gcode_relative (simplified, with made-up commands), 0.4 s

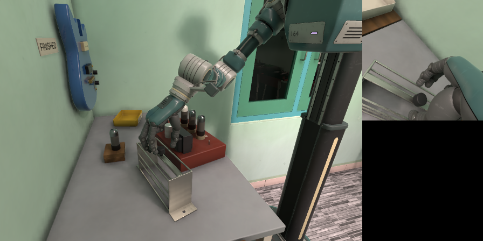R 568 114 943, 1 0 -100, 96 29 1, 44, tips 15 19 125, 24 74 126, 6 82 126, -10 41 60, -22 40 54. Base. Camera 621 573 1220, -20 -89 -40, -98 22 0

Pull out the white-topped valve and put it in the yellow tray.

G91 G1 X-30.3 Y-66.8 Z29.6 A0.2 B-0.1 C-2.9 S60.9
M100 (thumb) 0.0 -2.8 -0.4
M100 (index) 0.0 3.1 0.0
M100 (middle) 0.0 -2.2 0.1
M100 (ring) 0.1 0.9 4.1
M100 (little) -0.6 0.2 3.3
